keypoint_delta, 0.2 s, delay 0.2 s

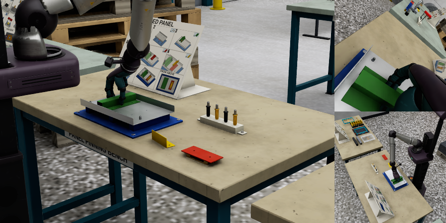R -191 599 1882, -1 100 1, -65 -1 76, 35, tips 15 23 124, 23 72 126, 7 73 125, -10 43 57, -22 41 52. Camera 653, -1 32 95, 100 2 0

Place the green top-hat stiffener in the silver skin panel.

R500502500508499490492499509t500490501i500503500m500503500r500498508l500499506
